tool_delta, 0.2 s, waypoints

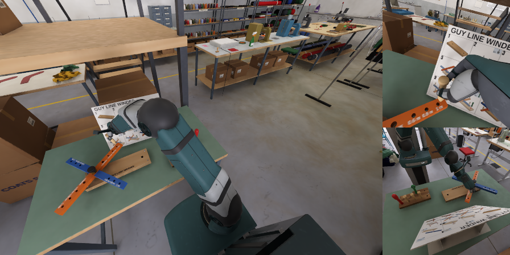R -475 578 470, -47 87 -15, -40 -5 92, 4, tips 15 34 124, 16 60 125, 7 45 63. Base. Head -25 47. Camera 753, 0 73 69, 100 0 0

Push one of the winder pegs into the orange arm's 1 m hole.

R490498504500506511496t501514496i502487495m500500500 B500500500 E501500
